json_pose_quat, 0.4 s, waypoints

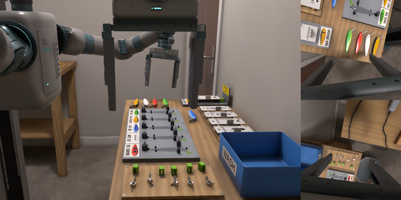R 448 -466 217, -1 0 -100, -100 -7 1, 128. L 519 299 68, -10 -17 -98, -93 -34 15, 128. Base. Camera 427 -909 350, 4 96 -28, 100 -4 0
{"right": {"position": [0.448, -0.466, 0.217], "rotation": [0.004, 0.732, -0.681, 0.000], "gripper": 0.128}, "left": {"position": [0.519, 0.299, 0.068], "rotation": [0.100, 0.819, -0.565, 0.008], "gripper": 0.128}, "base": [0.000, 0.000, 0.000]}

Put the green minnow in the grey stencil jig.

{"right": {"position": [0.448, -0.467, 0.217], "rotation": [0.003, 0.732, -0.681, 0.000]}, "left": {"position": [0.537, 0.221, 0.100], "rotation": [0.002, 0.716, -0.698, 0.000]}}
